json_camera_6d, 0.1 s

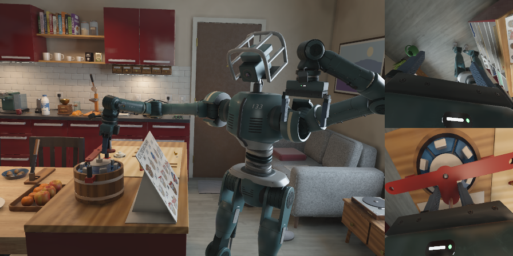R -381 94 1240, -18 96 21, -3 -22 98, 41. L 341 -24 869, -3 98 20, -73 -16 67, 110. Base. Camera 564, 3 -98 -20
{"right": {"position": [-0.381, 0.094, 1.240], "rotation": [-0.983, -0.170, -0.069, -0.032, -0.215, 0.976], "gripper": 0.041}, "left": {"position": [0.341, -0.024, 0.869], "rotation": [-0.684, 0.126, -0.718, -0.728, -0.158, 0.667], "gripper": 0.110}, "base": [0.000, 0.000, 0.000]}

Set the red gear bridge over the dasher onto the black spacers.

{"right": {"position": [-0.381, 0.099, 1.242], "rotation": [-0.983, -0.172, -0.070, -0.031, -0.216, 0.976], "gripper": 0.028}, "left": {"position": [0.341, -0.024, 0.869], "rotation": [-0.684, 0.126, -0.718, -0.729, -0.158, 0.667], "gripper": 0.110}, "base": [0.000, 0.000, 0.000]}
